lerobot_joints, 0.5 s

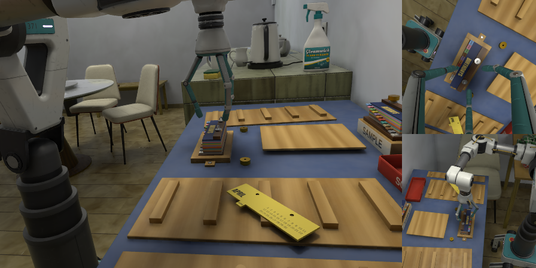R joints 101 5 -87 89 -87 93 -101, 448 153 897, 0 0 -100, 99 10 0, 75, tips 0 -44 200, 38 22 200, -38 22 199. Torso joints 253. Camera 606 -539 1084, -27 91 -32, 96 26 -8
{"j1.pos": 101.0, "j2.pos": 4.9, "j3.pos": -87.1, "j4.pos": 89.3, "j5.pos": -86.7, "j6.pos": 93.3, "j7.pos": -101.2, "grip.pos": 43, "thumb_x.pos": 0.0, "thumb_y.pos": -44.3, "thumb_z.pos": 199.6, "index_x.pos": 37.8, "index_y.pos": 22.2, "index_z.pos": 199.6, "middle_x.pos": -37.9, "middle_y.pos": 22.2, "middle_z.pos": 199.4, "t1.pos": 253.5}

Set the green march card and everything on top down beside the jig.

{"j1.pos": 99.6, "j2.pos": 5.0, "j3.pos": -88.1, "j4.pos": 89.5, "j5.pos": -88.0, "j6.pos": 92.0, "j7.pos": -101.3, "grip.pos": 43, "thumb_x.pos": 0.0, "thumb_y.pos": -44.3, "thumb_z.pos": 199.6, "index_x.pos": 38.2, "index_y.pos": 22.6, "index_z.pos": 199.6, "middle_x.pos": -38.3, "middle_y.pos": 22.5, "middle_z.pos": 199.4, "t1.pos": 253.5}
